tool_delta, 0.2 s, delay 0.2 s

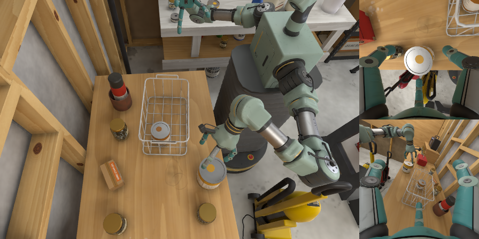R 54 574 815, 8 12 -99, -99 12 -7, 142, tips 0 -82 147, 71 41 147, -71 41 147. L 141 753 280, -32 91 -27, -45 10 89, 108, tips 0 61 146, 53 -31 147, -54 -31 147. Camera 951, 3 87 49, 100 -3 0

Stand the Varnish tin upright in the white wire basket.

R500500500500500500500 L478466534501493496501t500501500i501500500m500500500
